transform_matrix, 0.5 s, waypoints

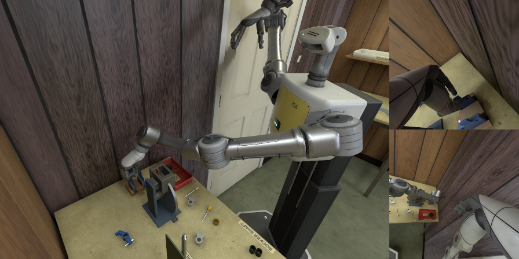R 256 -221 653, 0 0 -100, 100 0 0, 104, tips 9 -10 133, 25 112 135, 7 113 135, -11 113 131. L 793 -43 95, 0 0 -100, -81 -58 0, 6, tips 16 -35 134, 17 -67 135, 7 -47 80, -11 -44 71. Base. Camera 589 696 817, -10 -84 -53, -99 10 3
right matrix: 0.000 1.000 -0.002 0.256 1.000 0.000 0.002 -0.221 0.002 -0.002 -1.000 0.653; gripper: 0.104; thumb: 0.009 -0.010 0.133; index: 0.025 0.112 0.135; middle: 0.007 0.113 0.135; ring: -0.011 0.113 0.131
left matrix: 0.581 -0.814 -0.004 0.793 -0.814 -0.581 0.002 -0.043 -0.004 0.002 -1.000 0.095; gripper: 0.006; thumb: 0.016 -0.035 0.134; index: 0.017 -0.067 0.135; middle: 0.007 -0.047 0.080; ring: -0.011 -0.044 0.071
base: 0.000 0.000 0.000

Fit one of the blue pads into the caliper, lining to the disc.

left matrix: 0.581 -0.814 -0.003 0.794 -0.814 -0.581 0.003 -0.043 -0.004 0.001 -1.000 0.092; gripper: 0.000; thumb: 0.017 -0.042 0.134; index: 0.017 -0.058 0.135; middle: 0.007 -0.047 0.079; ring: -0.011 -0.044 0.070
